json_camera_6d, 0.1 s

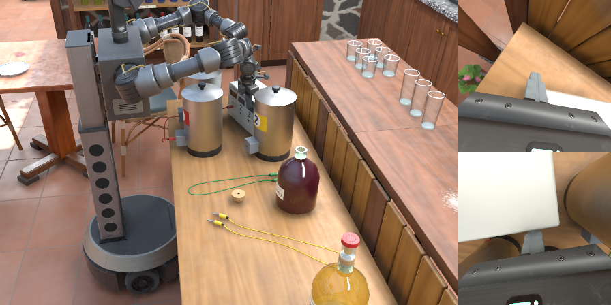R 91 -216 2149, 5 77 63, 49 53 -69, 0. L 147 -374 2368, 44 58 69, 49 48 -72, 0. Base. Camera 1180, 0 -83 -56
{"right": {"position": [0.091, -0.216, 2.149], "rotation": [0.873, -0.345, 0.346, 0.485, 0.532, -0.694], "gripper": 0.000}, "left": {"position": [0.147, -0.374, 2.368], "rotation": [0.750, -0.658, 0.069, 0.492, 0.485, -0.723], "gripper": 0.000}, "base": [0.000, 0.000, 0.000]}

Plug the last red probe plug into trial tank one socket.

{"right": {"position": [0.116, -0.220, 2.157], "rotation": [0.825, -0.411, 0.388, 0.561, 0.507, -0.654], "gripper": 0.000}, "left": {"position": [0.143, -0.377, 2.377], "rotation": [0.714, -0.688, 0.125, 0.566, 0.463, -0.682], "gripper": 0.000}, "base": [0.000, 0.000, 0.000]}
